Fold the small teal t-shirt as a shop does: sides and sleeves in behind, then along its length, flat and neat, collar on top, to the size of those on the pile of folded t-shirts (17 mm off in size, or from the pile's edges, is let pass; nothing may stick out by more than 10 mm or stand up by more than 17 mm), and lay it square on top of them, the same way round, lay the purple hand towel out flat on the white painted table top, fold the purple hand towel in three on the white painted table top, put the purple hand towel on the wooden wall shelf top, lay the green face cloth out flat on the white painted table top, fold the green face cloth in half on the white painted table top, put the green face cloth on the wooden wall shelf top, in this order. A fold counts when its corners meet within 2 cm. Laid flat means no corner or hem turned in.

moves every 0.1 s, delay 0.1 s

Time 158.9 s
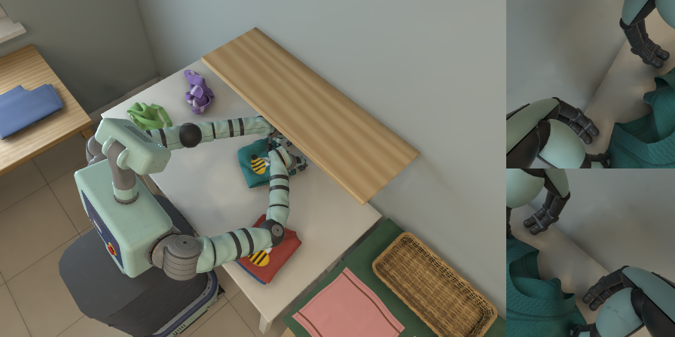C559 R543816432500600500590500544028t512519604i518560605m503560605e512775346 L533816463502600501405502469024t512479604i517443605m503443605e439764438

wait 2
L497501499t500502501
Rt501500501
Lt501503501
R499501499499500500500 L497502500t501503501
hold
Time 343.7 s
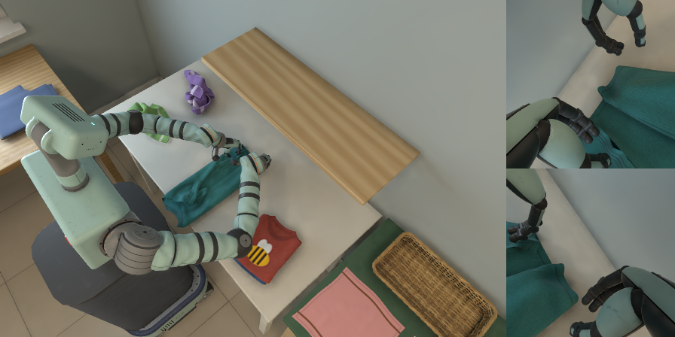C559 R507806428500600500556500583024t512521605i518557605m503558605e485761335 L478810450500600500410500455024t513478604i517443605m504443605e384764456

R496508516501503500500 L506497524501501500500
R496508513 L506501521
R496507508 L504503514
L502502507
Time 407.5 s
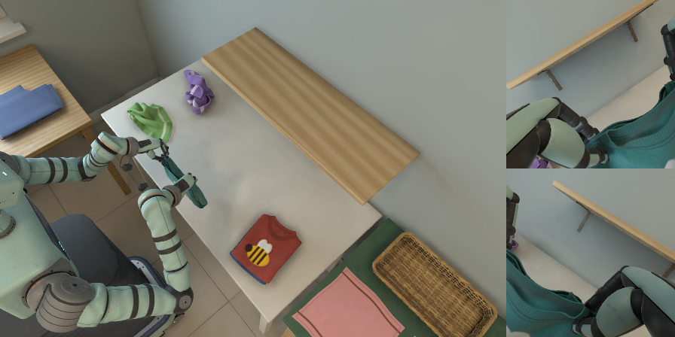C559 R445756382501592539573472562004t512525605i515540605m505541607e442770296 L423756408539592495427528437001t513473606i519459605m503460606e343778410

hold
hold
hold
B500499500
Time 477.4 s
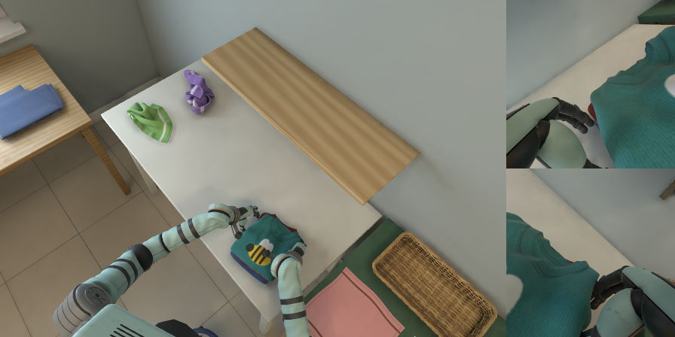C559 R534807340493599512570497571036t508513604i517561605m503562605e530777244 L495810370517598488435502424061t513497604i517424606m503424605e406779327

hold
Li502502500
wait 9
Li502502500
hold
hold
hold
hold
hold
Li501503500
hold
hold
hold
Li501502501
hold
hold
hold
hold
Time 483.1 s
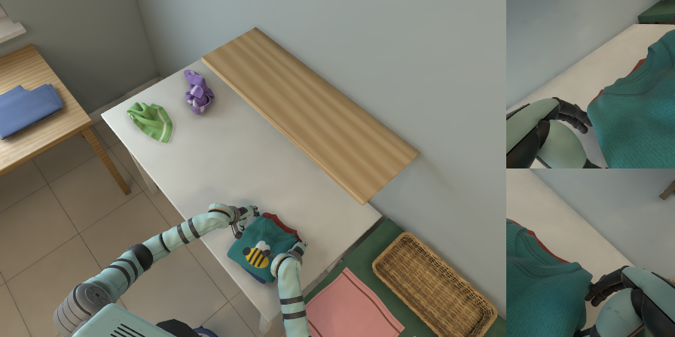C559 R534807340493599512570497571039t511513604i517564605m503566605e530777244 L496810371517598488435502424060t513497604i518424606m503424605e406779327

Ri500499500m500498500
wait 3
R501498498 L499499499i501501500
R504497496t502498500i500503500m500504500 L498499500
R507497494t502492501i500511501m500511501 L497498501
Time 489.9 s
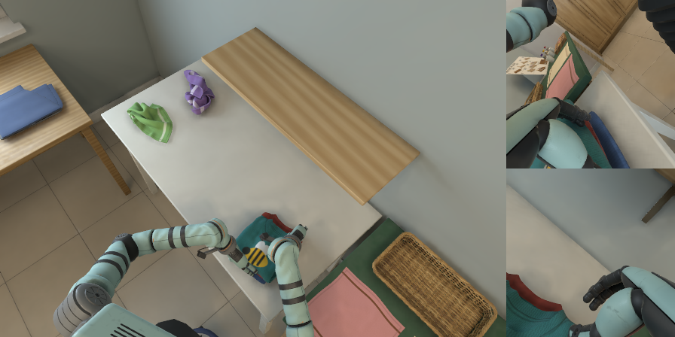C559 R533790350496598520573490568030t513518604i517561605m504560605e530769254 L489806330513599511424503564081t513510603i517411604m503410605e396774334

R500499496 L490490492500496499500t500489501i500511501m500511500
R499499496501499500500 L491485496499492499500t500487501i500513501m500512500
R498499496 L494482502497488499500t500487500i500511500m500512500
R499500497500500500500 L496480511496484500500t500489500i500510500m500512500e494496503
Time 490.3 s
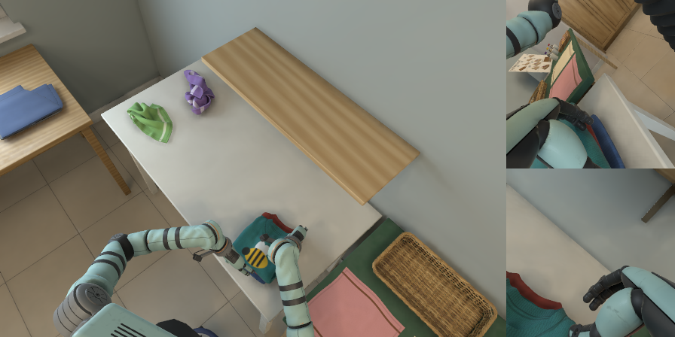C559 R533791349495598520572489568030t513518604i517561605m504560605e531770252 L486802329513598511418504557064t513499605i517424606m503421605e391773334

R499500498 L497479518496483500500t500488500i500510500m500512500e496494504
R499500498 L498482521497482500500t500488500i500510500m500512500e497493505
R499500498 L500486522497482500500t500496500i500501500m500501500e499495505
R499500498499500501500 L503491520495483501500t500490499i500505499m500503499e503497503
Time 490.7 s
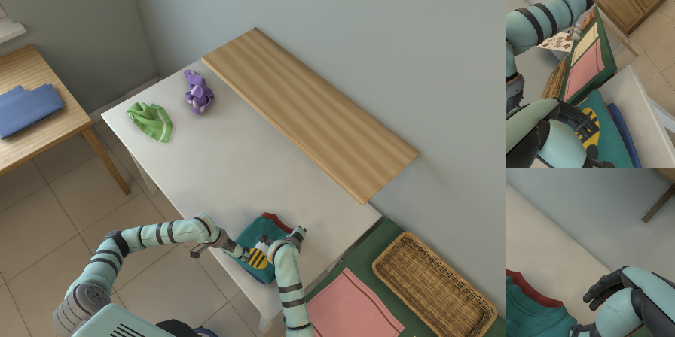C559 R533791348496598520572489568030t513518604i517561605m504560605e531771252 L484794337510599509406507533038t513485605i517435606m503436605e389771336

R499500498499500502500 L505496519493483502500t500498500m500503500
R499501498499500502500 L507498519493483502500t500498500m500502500
R499501498498500502500 L509498519492483501500t500493498i500507499m500505499
R499500499498500503500 L511498520492484501500t499500500i500499500m501500500
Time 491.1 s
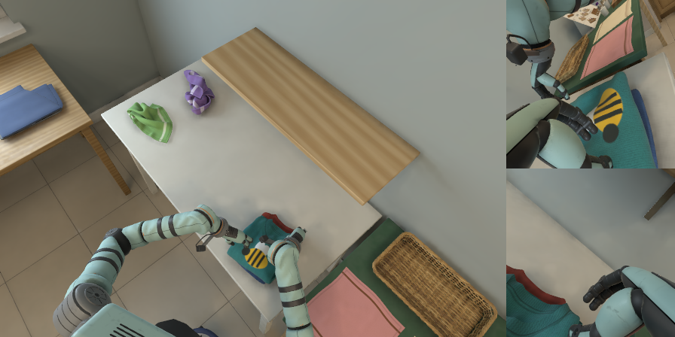C559 R532792348493598518573493568030t513518604i517561605m504560605e530770252 L487793346507600500400507507031t513482604i517439605m503438605e392769337

R498501499499500503500 L512499521493484502500t500494499i500502500m500502500
R498502498499500503500 L514498520493483502500t500504501i500498501m500500501
R498502498498500502500 L516498519493483502500
R498503498499500502500 L517500518494485501500
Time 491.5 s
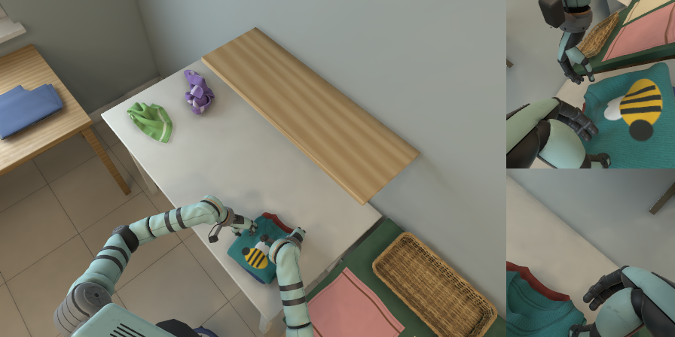C559 R531794348489598516573498568030t513518604i517561605m504560605e530770253 L492793355505599489402503481027t513479604i517440605m503439605e400767339

R498504498499500502500 L518501516496487501500
R498506498 L519506515498489500500
R497508498 L519511514500491500500
R497507498 L516511511501493500500
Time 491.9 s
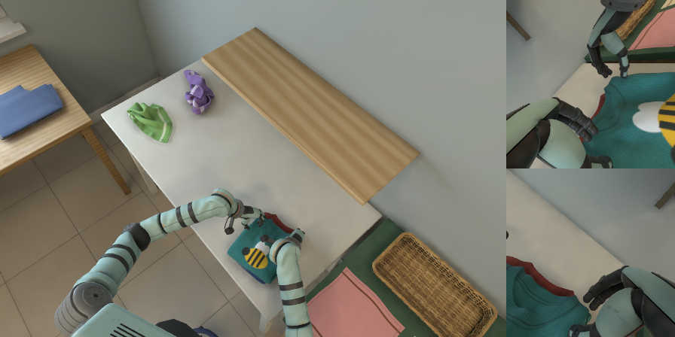C559 R531797348487598514573500568030t513518604i517561605m504560605e529771252 L501795363507598483407500463030t513482604i517439605m503439605e409766339

R498505498 L512507507501496499500
L506504503501498499500
hold
hold
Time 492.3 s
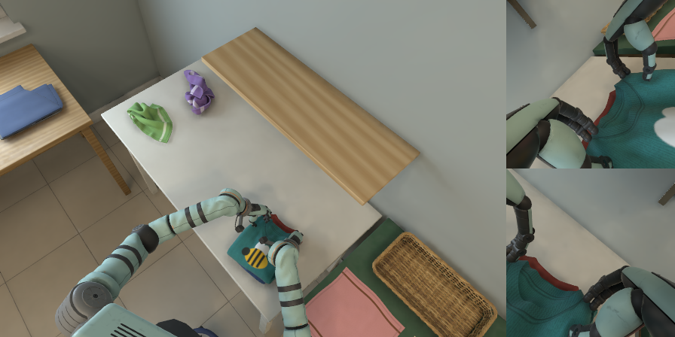C559 R530799347487598514573500569030t513518604i517561605m504560605e528772252 L505799366508598484410500457030t513482605i517439605m503439605e412766338

hold
R500500499 L500500499
R500502499 L500502499
R500504498 L500504498
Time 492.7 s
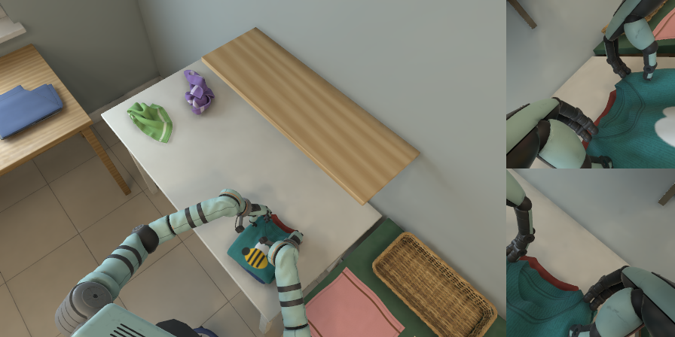C559 R530799347487598514573500569030t513518604i517561605m504560605e528772252 L505799366508598484410501457030t513482605i517439605m503439605e412767338

R499506498 L500506498500500501500
R499506498 L499507499
R499505499 L499506499
R499504499 L500505499501500500500
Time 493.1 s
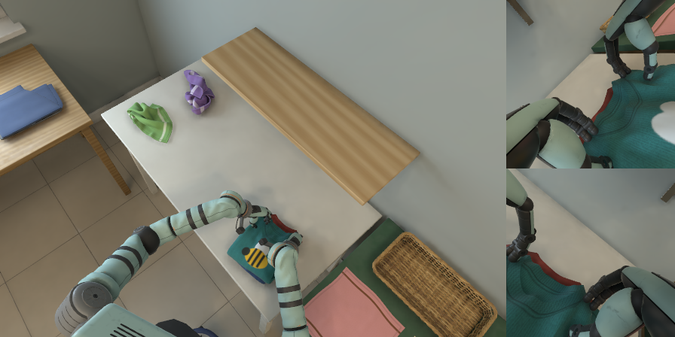C559 R530802347487598514573500569030t513518604i517561605m504560605e527774251 L505803366507598484410500457030t513482605i517439605m503439605e412768337

R499503499 L500504499
Rm500501500
R500500499
R500500499
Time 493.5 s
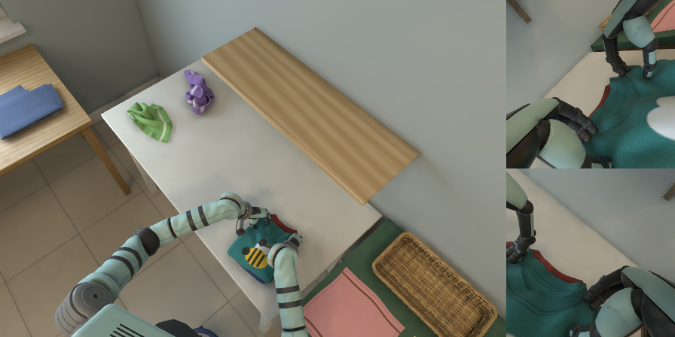C559 R530804347487598514573500569030t513518604i517561605m504560605e526774251 L505804366507599485410500457030t513482605i517440605m503440605e413768337

Rt500499500
hold
Rm500502501
hold
L500499500
R501500500 L501499501
R502500502 L502499502
R502500503 L503499502
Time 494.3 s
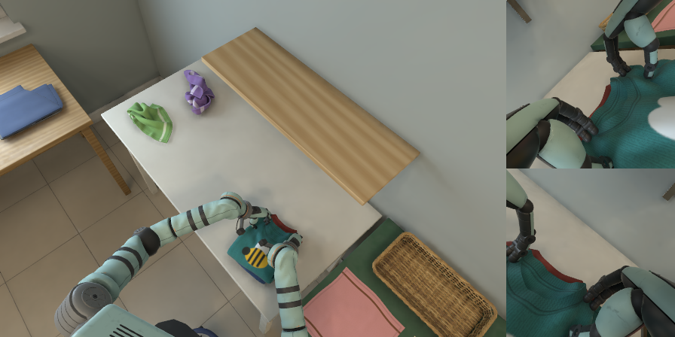C559 R530804347487598514573500569031t513517604i517561605m504560605e526774251 L506804367507599485409500457031t513483605i517440605m503440605e413768337

R503500503 L503500503t499499500
R503500502 L503500504499500500500
R503500502t500501500 L504499504m500498500
R503499503t500502500 L503499503i501500500
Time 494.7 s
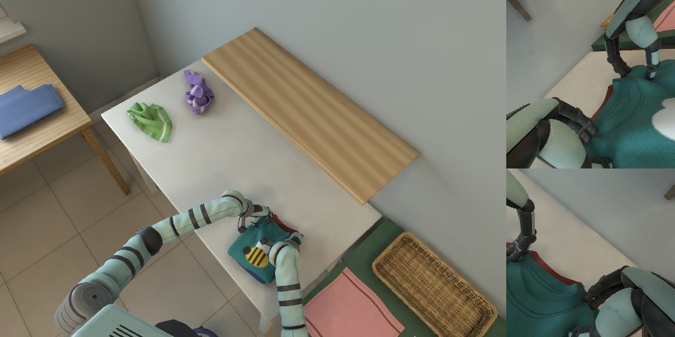C559 R531804349487598514573500569033t513516605i517561605m504561605e526773253 L507804368507598484409499458031t513483605i517440605m503440605e416766337

R503499502 L502500502t499498500
R502500501t500505499i500499500m500499499 L502499501
Rt501510499i500496500m500496499 Lt499498499
Rt501514497i500494499m500495498 L500499500i500499500
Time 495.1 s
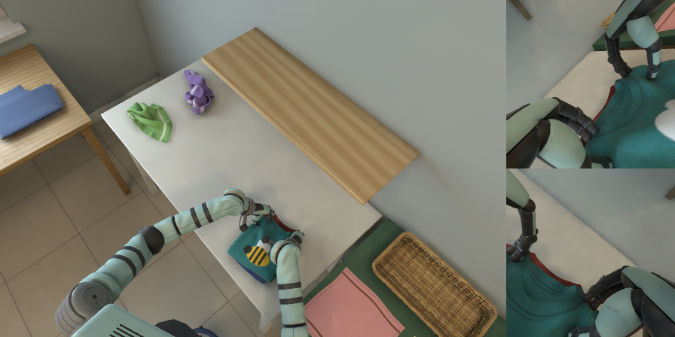C559 R532804350487598514573500569030t513517604i517560605m504560605e526772253 L508804369507598484410499457031t513482605i518440605m503439605e417766337

Ri500494499 Lt499498499m500501500
Rt500508499m500497500
Rt500502500i500499500
Rt499499501i500501501 Li499500500
Lt500499500
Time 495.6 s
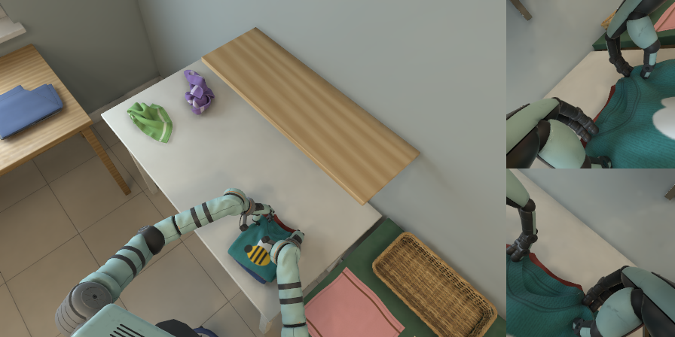C559 R532804350487598514573500569019t513524604i517556605m504556605e526772253 L508805369507598484410500457030t512482604i517439605m503439605e417766337

hold
Rt499499500m500498500 Lt500500501
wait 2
R500499499499500501500m500499500 L500499499500500501500
R500498500497500502500t499499500i500501500 L500499499499500504500
R500497500495501503500 L501499499499500506500
R500496500494502504500e495493512 L502498499498500508500i501500500
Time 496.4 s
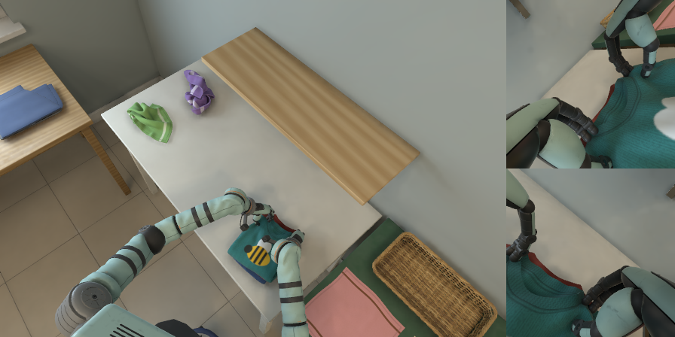C559 R532804350485598511573504568020t513524604i517556605m504556605e526770255 L508805369503598483410495458030t512481605i517439605m503439605e419764338

R500497500493502505500e492493513 L502498500498500509500
R500497501493501505500t500499501 L502499500498500509500t500500499
R500497501495501503500 L502499500499500507500
R501498501 L502499500i500499500
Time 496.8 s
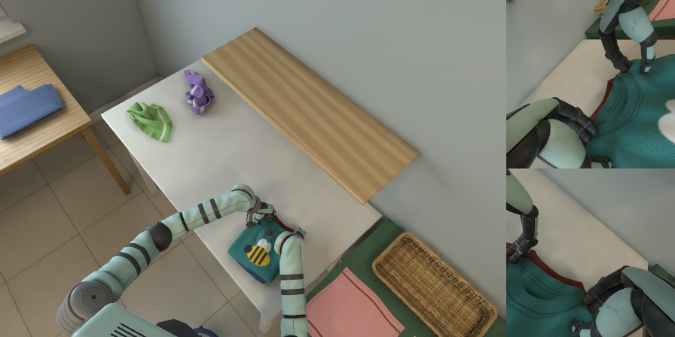C559 R532803350478598501574516566021t513523604i517557605m504556605e524767260 L509804370491597480411483458029t512481604i518441605m503440605e426759338

R502499501500500501500 L502499501t500501500
R502499502t500501500 L502500502i500497501m500499501
R503499502 L502500503
R503499502 L502499502
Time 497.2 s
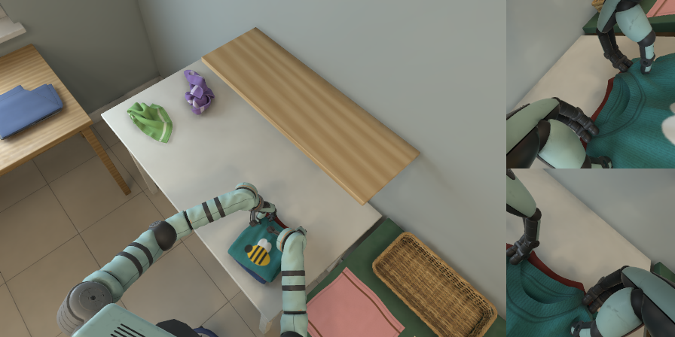C559 R533803351477597501574517565022t513522605i517557605m504555605e524766261 L510805371489597480411481458030t512482604i518441605m503440605e428758338

R502500503i500499500 L502499502i499497500m500499500
R502500503 L503500502i499497500
R502499502 L503500502
R502499501 L502499501m500498500
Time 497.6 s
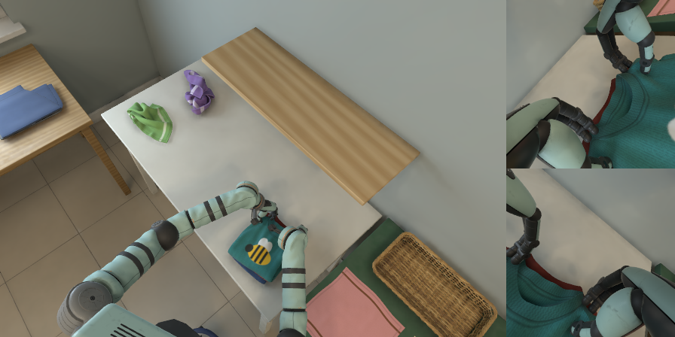C559 R534804353477597500574517565021t513522605i517556605m504555605e523765263 L511805372489597480411481458030t512482604i517440605m503440605e430757338

R502499501m500499500 L501499501
R502499501 L501499501
hold
Li501497500m500499501
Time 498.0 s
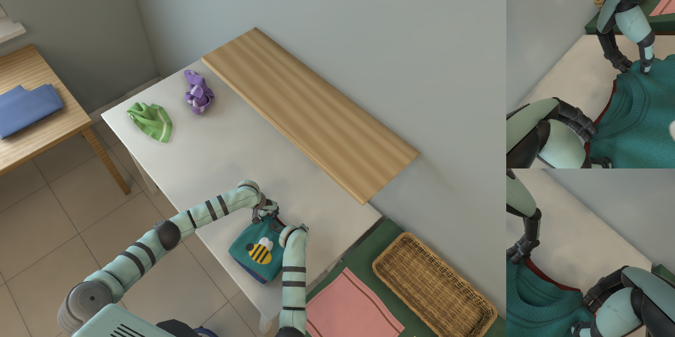C559 R535804354477597501574517565021t513522605i517556605m504554605e522764263 L512805373489597480411482458031t512482604i517440605m503439605e431756338

hold
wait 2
L500499499i500499500
R501499500 L501499500
R502499501 L502500501499500501500i500500501
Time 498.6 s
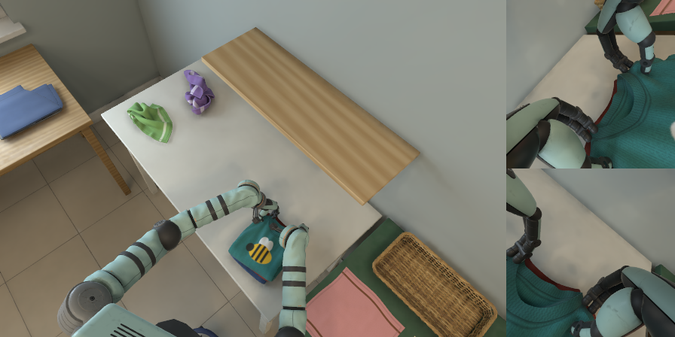C559 R535804354477597501574517565021t513522605i517556605m504554605e522764264 L512805373489597480411482458031t512482604i518438605m504440605e431756338

R502499502 L502500502
L501500502
R501499501 L501500501
Lm500497500
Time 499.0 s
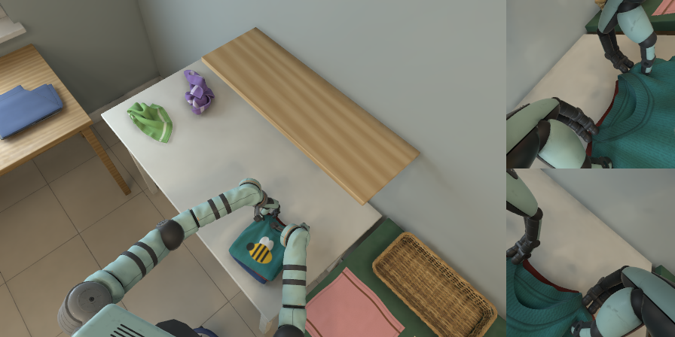C559 R536804355477597501574517565021t513522605i517556605m504554605e522763265 L513805374489597479411481458030t512483604i518441606m504440605e434754337

Li499497500
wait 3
Li500497500
Lm500500501
Lt500501500i500495500m500498501
R500497499t500500499i500502500m500502500 L499498499i500494500
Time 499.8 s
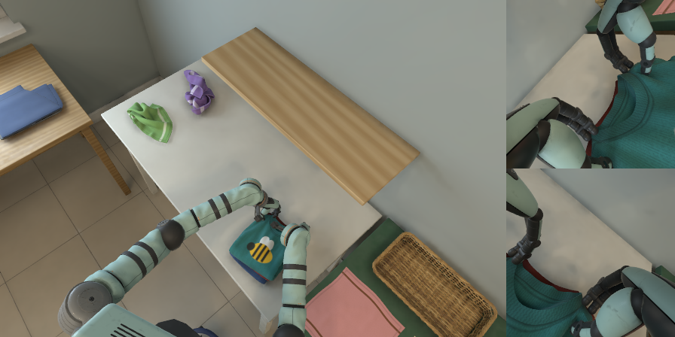C559 R536804355477597501574517565021t513522605i517556605m504554605e522763265 L513805374489597479411481458031t512483604i517439605m504438605e434754337

R500496500t500494500i500507501m500508501 L499497499
R501495500499501500500t500489500i500511500m500513500 L499495499t500501500
R501494500t500489500i500510500m500512500 L499493499
R501493500500500499500 L499491499501500499500i500501500m500501499
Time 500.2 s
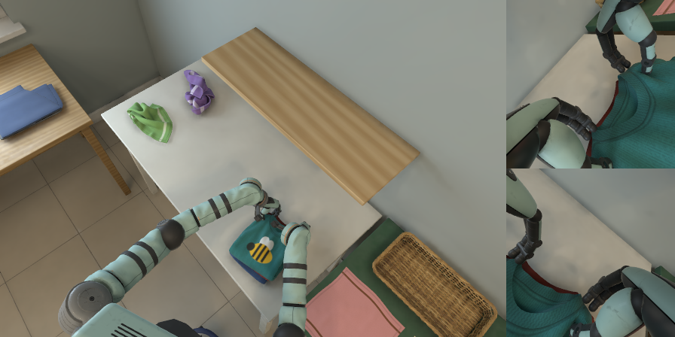C559 R536803356477597500574518564036t513516605i517564605m504564606e522762266 L513804375489597479411481458036t512483604i517434605m504436606e434754338

R500492499501500499500 L498491498i500503500
R499492498502500499500 L498492498501499498500
R499493497503500498500 L498492498501498497500
R499493496503500498500 L497491498501499497500
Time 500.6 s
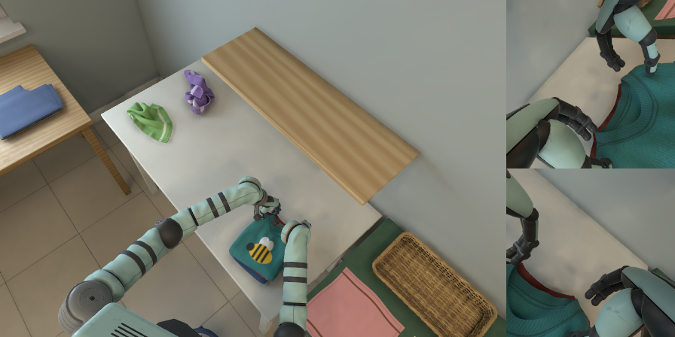C559 R537800356478598502575515565046t512510604i517568605m503569605e522763265 L513801375491598480411483457034t512484604i517437605m504437605e431755339

R499492496502500498500 L496492498500499497500
R500493495502500498500 L496493497500499497500
R500493494503500499500 L495492497501499497500
R499492494503500499500 L494492498501499497500
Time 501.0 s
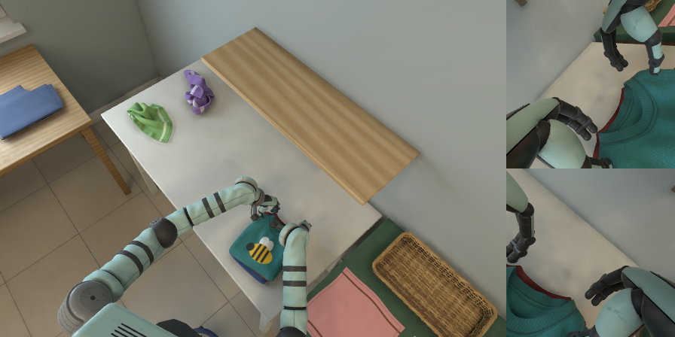C559 R537798354481598506575510565046t512510604i517568605m503569605e524765262 L512798374496598481411488455034t512484604i517437605m504437605e426757340

R498493493503500498500 L495493498500499497500
R499493492502500498500 L494493498500499497500
R499493492502500498500 L494494497500499497500
R498495493502500499500 L495495497501499497500
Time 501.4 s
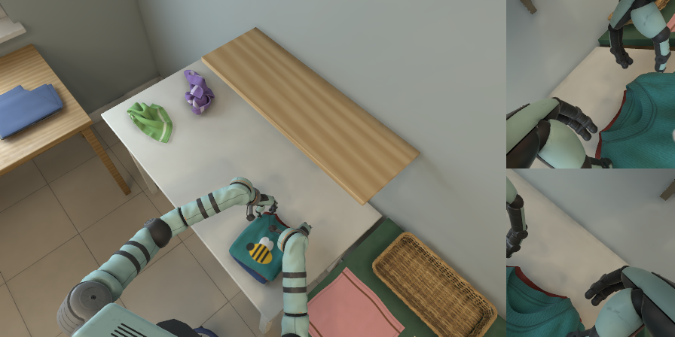C559 R536795352484598510575506566046t512510604i517568605m503569605e525768258 L509796374501598482412492454034t512484604i517437605m504437605e421759340

R498495494502500499500 L496496498501499498500
L497496499
hold
hold
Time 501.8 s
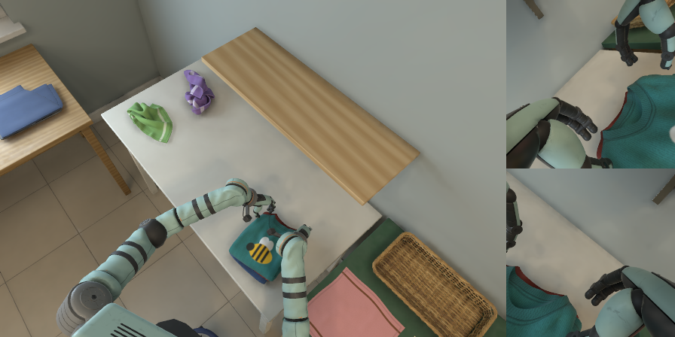C559 R536794350485598512575503566046t512510604i517568605m503569605e526769257 L508795374503598483412495453034t512484604i517437605m504437605e419760341

R502499494500499499500 L495499500500497499500t500502500i500499500m500498500
R504500488 L490499501500494499500t500506500i500494500m500494500
R505501483502498498500 L484499501501492498500
R506502480502497497500 L480499500502490498500
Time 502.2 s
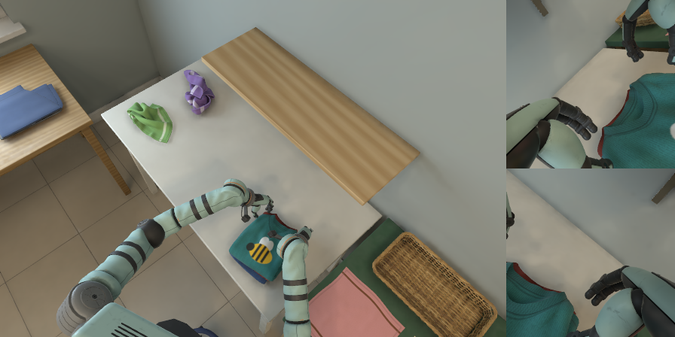C559 R537795347486598512575502567046t512510604i517568605m503569605e527772252 L505795374506598483415496447041t512487604i517434605m504434605e414762341

R505504479502497497500 L480500497501488498500
R502506480502497498500 L481501494501488498500
R499508481 L481503490501489498500
R497509481500500499500 L481505487501490498500
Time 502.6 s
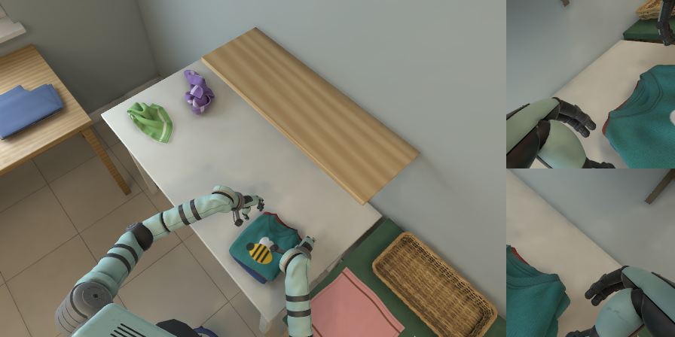C559 R539797339490598515571497570046t512510604i517568605m503569605e529778243 L497796373512598487426500433046t512489604i517431605m504432605e404768339

R495511482 L481506486501490499500
R493512483 L481508486501490500500
R492513486 L485510486501493500500
R492512490 L489511488501495500500
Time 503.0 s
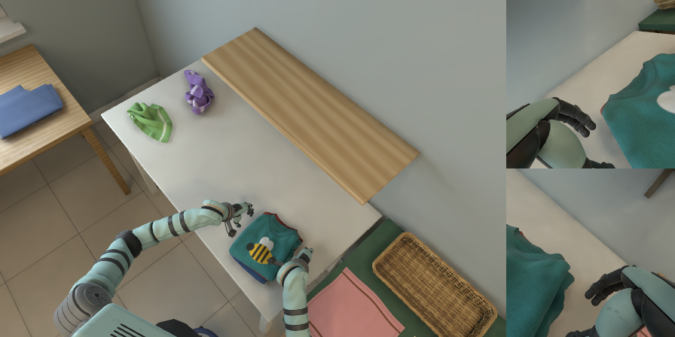C559 R536803331491598515572496570046t512510604i517568605m503569605e528783236 L489800367515598491437503423046t512489604i517431605m504431605e396774334

R493510494 L493510490
R495507497e492505498 L496508492
R497503498 L498504496
L499501498
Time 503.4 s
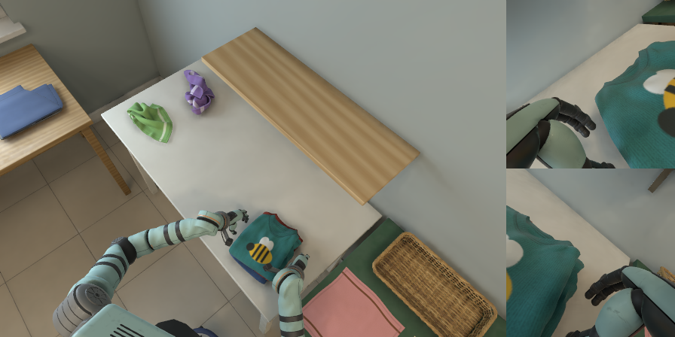C559 R534807329490598515572496570046t512510604i517568605m503569605e525785234 L486804364516598492439503421046t512489604i517431605m504431605e393776331

hold
hold
hold
R500499500 L501499499500499500500
R499499500499500500500 L501500498500498500500
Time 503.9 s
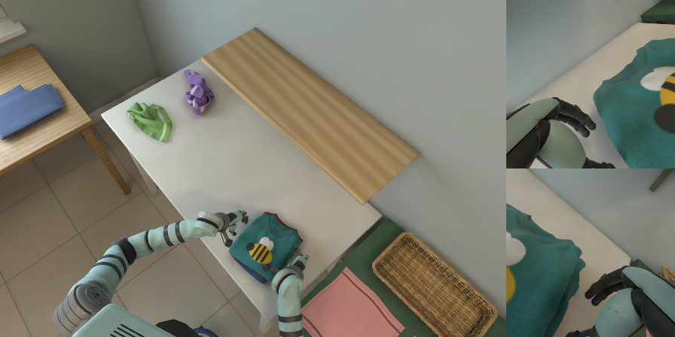C559 R534807329491598515572496570046t512510604i517568605m503569605e525785234 L486804364516598492439503421046t512489604i517431605m504431605e394776331

R498499501498500499500 L501501496501497501500
R497498501 L502501496502496502500
R496498502499500499500 L503500496501496501500
R496498502 L503500495501498501500
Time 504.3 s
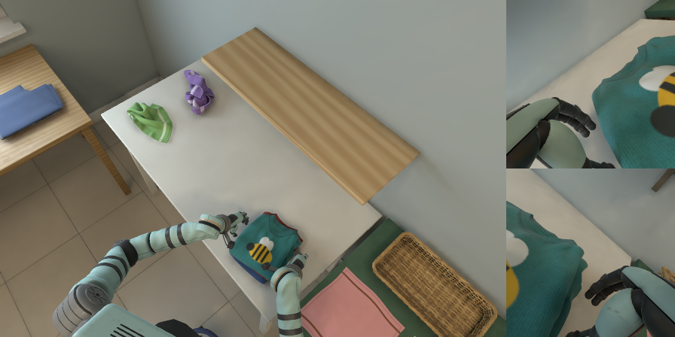C559 R533807330492599513572497570046t512510604i517568605m503569605e525784236 L487805363514599494443503418046t512489604i517431605m504431605e396778330

R496499502 L503500495
R495499503 L504499495
R495498503 L504499495
R496498502e503496504 L504498496
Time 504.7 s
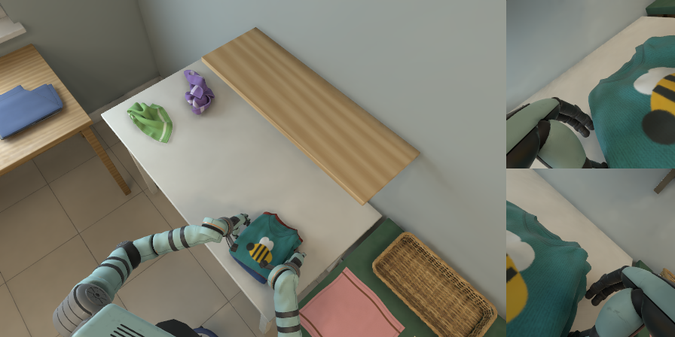C559 R531808332492599512572497570046t512510604i517568605m503569605e524784238 L488806361514599495444503417046t512489604i517431605m504431605e398779329

R497498501e504496503 L503498497
R497498501 L502499497
hold
hold
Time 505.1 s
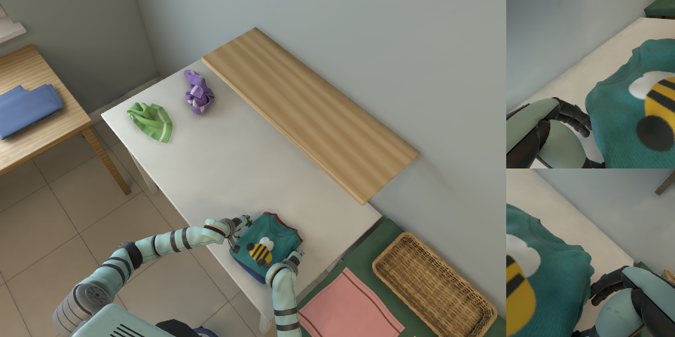C559 R530807333492599512572497570046t512510604i517568605m503569605e525783238 L490806360514599495444503417046t512489604i517431605m504431605e399779329

L500498499t501501500
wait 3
R499497500500500499500 L501498498500499500500
R498497500 L502498497
R498497500 L502498497
